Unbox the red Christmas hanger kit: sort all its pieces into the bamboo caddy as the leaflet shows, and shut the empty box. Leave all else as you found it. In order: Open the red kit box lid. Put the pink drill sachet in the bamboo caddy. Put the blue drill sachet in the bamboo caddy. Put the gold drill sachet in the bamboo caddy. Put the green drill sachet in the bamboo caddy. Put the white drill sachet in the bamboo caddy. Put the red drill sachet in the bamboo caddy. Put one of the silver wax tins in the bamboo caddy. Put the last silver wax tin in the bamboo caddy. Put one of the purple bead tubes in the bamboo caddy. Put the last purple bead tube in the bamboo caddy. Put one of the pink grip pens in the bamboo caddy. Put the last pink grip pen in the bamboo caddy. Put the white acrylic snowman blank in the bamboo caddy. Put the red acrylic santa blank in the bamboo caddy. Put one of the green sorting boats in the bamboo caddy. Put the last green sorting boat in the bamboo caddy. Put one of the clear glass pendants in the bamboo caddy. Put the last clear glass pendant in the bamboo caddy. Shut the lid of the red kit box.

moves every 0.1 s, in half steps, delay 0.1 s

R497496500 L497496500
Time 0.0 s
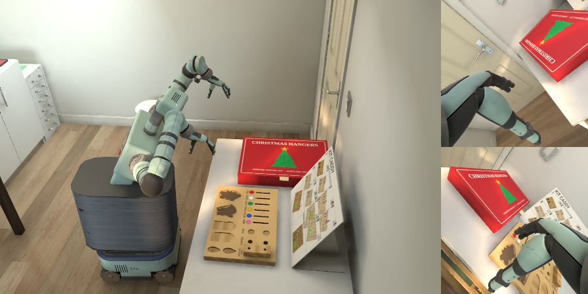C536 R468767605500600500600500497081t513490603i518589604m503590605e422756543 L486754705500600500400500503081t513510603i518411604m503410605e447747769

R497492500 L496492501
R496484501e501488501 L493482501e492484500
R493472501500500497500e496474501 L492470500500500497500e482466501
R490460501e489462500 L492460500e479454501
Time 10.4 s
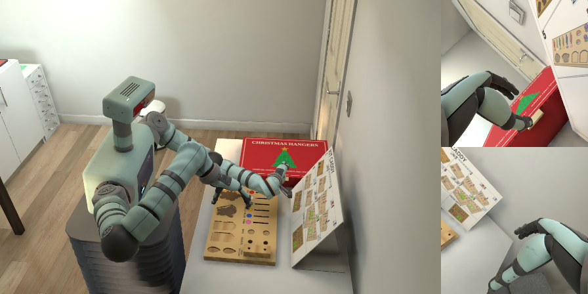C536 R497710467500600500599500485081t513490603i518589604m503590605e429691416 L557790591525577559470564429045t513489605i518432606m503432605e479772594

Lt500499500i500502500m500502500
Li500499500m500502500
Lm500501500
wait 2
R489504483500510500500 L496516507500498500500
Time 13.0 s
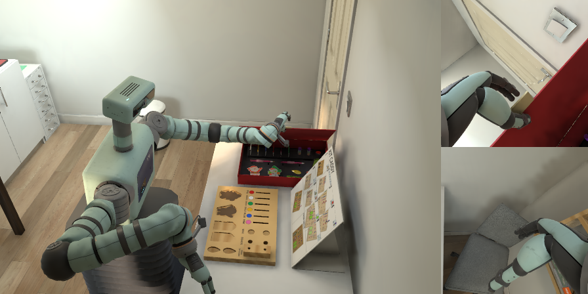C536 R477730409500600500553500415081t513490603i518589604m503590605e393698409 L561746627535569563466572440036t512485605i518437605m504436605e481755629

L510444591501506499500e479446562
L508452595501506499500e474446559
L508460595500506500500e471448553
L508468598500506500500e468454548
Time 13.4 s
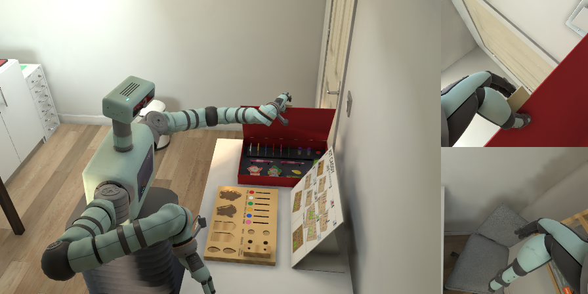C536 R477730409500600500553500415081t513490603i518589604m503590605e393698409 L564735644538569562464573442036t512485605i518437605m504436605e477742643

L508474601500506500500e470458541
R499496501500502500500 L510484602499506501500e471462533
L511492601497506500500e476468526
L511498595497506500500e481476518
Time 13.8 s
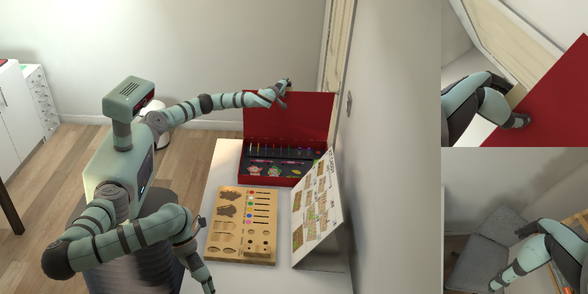C536 R477730409500600500552500415081t513490603i518589604m503590605e393698409 L567728669540569560461572443036t512485605i518437605m504436605e470732653

L509502584e487484510
L505504568500504500500
L503510552500504500500
L505512545
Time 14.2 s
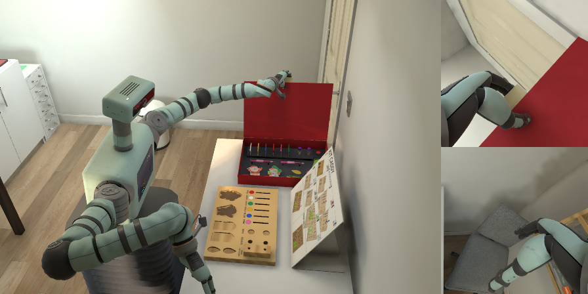C536 R478730409500600500552500415081t513490603i518589604m503590605e393697409 L569729687542570558459572444036t512485605i518437605m504436605e467728656

L505508543499504501500
L504498541
L504482535i500503500
L500460517i500503500
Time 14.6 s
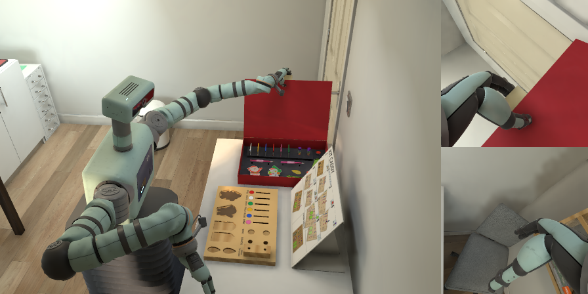C536 R477730409500600500552500415081t513490603i518589604m503590605e393698409 L570730697543571556457570444038t513486605i517435605m504436605e467727656

R496498499 L494444491501500499500t500499500
L489446455501498499500i501500500
L488454428501496499500i500499500
L488468431501496499500e507496496
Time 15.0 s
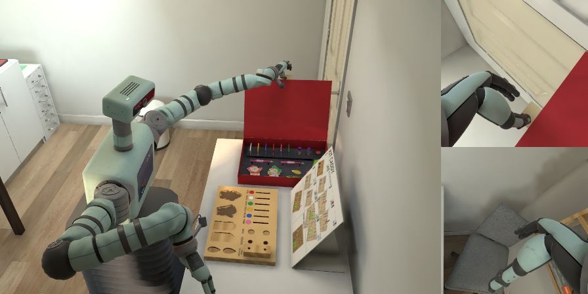C536 R477730409500600500552500415081t513490603i518589604m503590605e393698409 L570721695543570557457571444036t512485605i518437605m504436605e468724655

L491478448
L495486472501498499500
hold
hold
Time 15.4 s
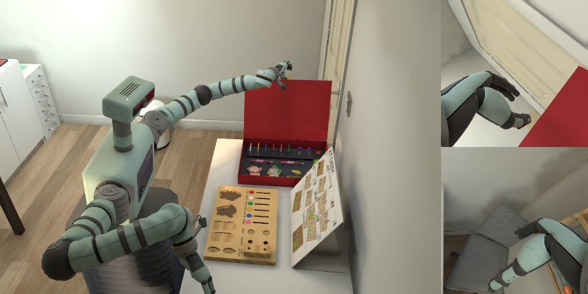C536 R477730409500600500552500415081t513490603i518589604m503590605e393698409 L569716684542569559459572444036t512485605i517436605m504436605e469724654

hold
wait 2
R497496500
L497498497
R497496500
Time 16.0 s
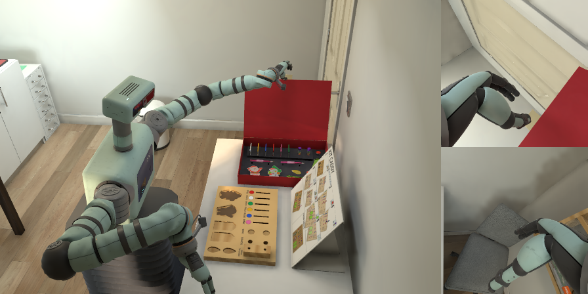C536 R477730409500600500552500415081t513490603i518589604m503590605e393698409 L569716684542569559459572444036t512485605i517436605m504436605e469724654

hold
hold
B500504500
B500514500
B501527500
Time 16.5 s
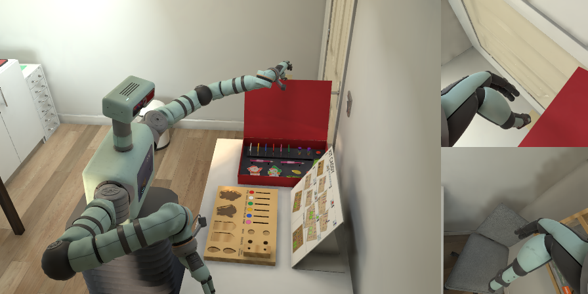C536 R477730409500600500552500415081t513490603i518589604m503590605e393698410 L569716684542569559459572444036t512485605i517436605m504436605e469724655

B501540501
B501551501
B501557501
B501558501
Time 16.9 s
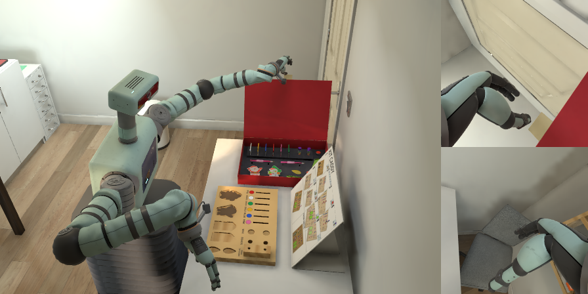C536 R480730425500600501552501415081t513490603i518589604m503590605e397698426 L571716700542569559460572444036t512485605i517436605m504436605e472724672

B501555501
B501549501
L496490490500500500500 B500539501
B500526501
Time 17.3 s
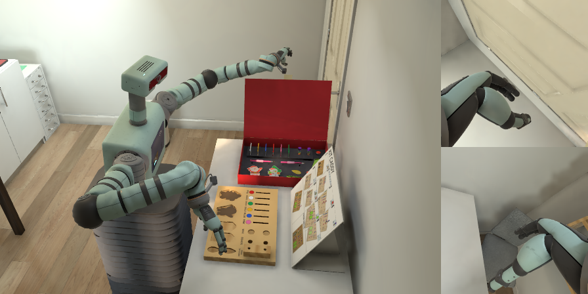C536 R485729452500600500552500415081t513490603i518589604m503590605e400698450 L575717727542570559460572443036t512485605i517436605m504436605e475724696

B500512500
hold
hold
hold
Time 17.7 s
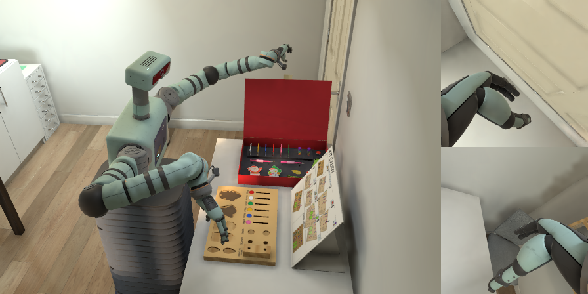C536 R486729459500600500552500415081t513490603i518589604m503590605e401698457 L576717734541570558459572443036t512485605i517436605m504436605e476724703

hold
hold
hold
hold
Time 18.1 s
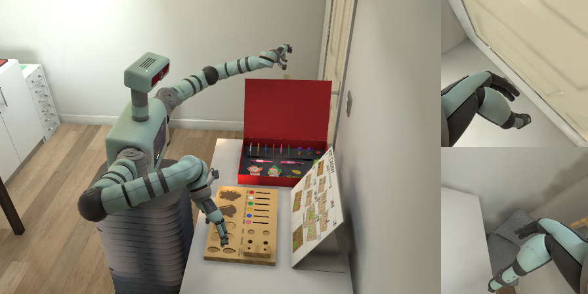C536 R486730457500600500553500415081t513490603i518589604m503590605e402698457 L576716733542570559460572443036t512485605i517436605m504436605e476724703

hold
hold
L497494489499502499500
L498492463494504497500e503498497
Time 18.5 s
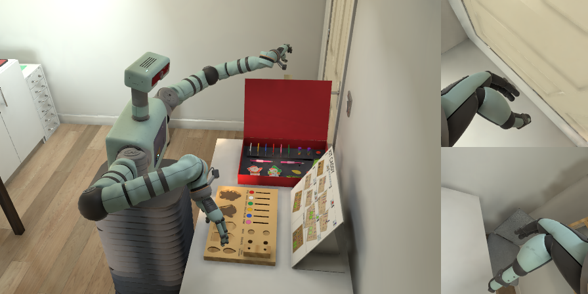C536 R486730457500600500552500415081t513490603i518589604m503590605e402698457 L576716733542570559460572443036t512485605i517436605m504436605e476724703

L497488425487510496500e501488499
L491486381482516495500e501482499
L474490347480520500500e503480497
L455498330482522504500e499478499
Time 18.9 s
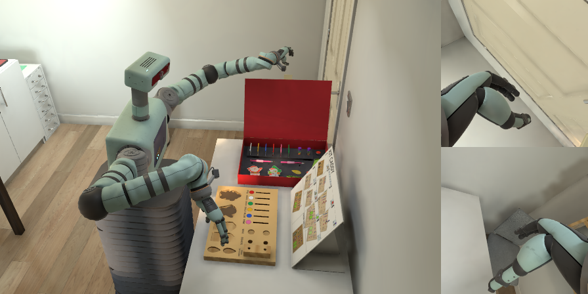C536 R486729458500600500552500415081t513490603i518589604m503590605e402698457 L575714716548573549457568440036t512485605i517436605m504436605e476721703

L434508331487524510500e499474499
L415518343494524514500e499474499
L406524368501522516500e501478496
L411522400504520516500e500480497
